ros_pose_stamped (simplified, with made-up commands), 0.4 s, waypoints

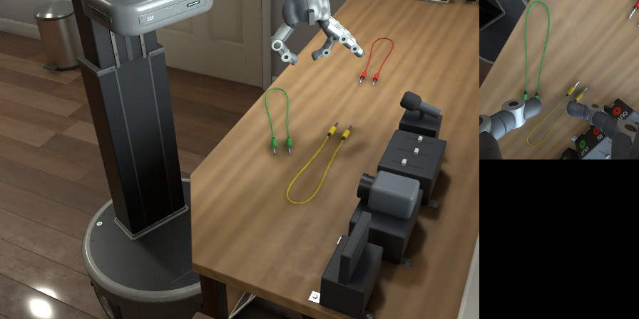R 401 263 193, 4 6 -100, 53 84 7, 34, tips 0 -37 161, 30 125 157, 0 21 160, -30 125 157. Base. Camera 1282 -641 856, -63 48 -61, 63 77 -4
pose: {position: {x: 0.4009, y: 0.2631, z: 0.1934}, orientation: {x: 0.278, y: 0.960, z: 0.032, w: 0.010}}
gripper: {position: 0.0344}
thumb: {thumb_x: 0.0000, thumb_y: -0.0369, thumb_z: 0.1612}
index: {index_x: 0.0303, index_y: 0.1248, index_z: 0.1568}
middle: {middle_x: 0.0000, middle_y: 0.0208, middle_z: 0.1603}
ring: {ring_x: -0.0303, ring_y: 0.1248, ring_z: 0.1568}
base: {forward: 0.0000, left: 0.0000, turn_left: 0.000}

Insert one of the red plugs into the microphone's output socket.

pose: {position: {x: 0.3804, y: 0.3725, z: 0.1645}, orientation: {x: 0.338, y: 0.940, z: 0.043, w: 0.014}}
gripper: {position: 0.0229}
thumb: {thumb_x: 0.0000, thumb_y: -0.0266, thumb_z: 0.1581}
index: {index_x: 0.0303, index_y: 0.1245, index_z: 0.1570}
middle: {middle_x: 0.0000, middle_y: 0.0190, middle_z: 0.1602}
ring: {ring_x: -0.0303, ring_y: 0.1245, ring_z: 0.1570}
